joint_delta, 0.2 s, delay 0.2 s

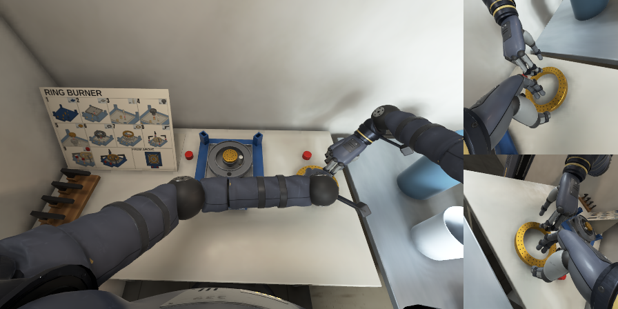R joints 69 41 -93 50 122 -85 -123, 528 -320 57, 0 0 -100, -55 83 0, 37, tips 15 21 124, 24 73 125, 6 73 126, -10 41 66, -21 39 59. L joints 45 -13 -83 75 11 -74 61, 433 -233 54, 0 0 -100, -90 44 0, 37, tips 15 -21 124, 24 -73 125, 6 -73 125, -10 -40 66, -22 -39 59. Torso joints 791. Base. Head 6 54. Camera 123 7 672, 58 6 -81, 10 -100 0

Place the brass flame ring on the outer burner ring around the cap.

R478476502454499506472485t501514497i499492499m500493498r500500499l499500500 L511498460468512537532484t502484496i499508499m500509497r500500499l501500499 B500500500 E500500
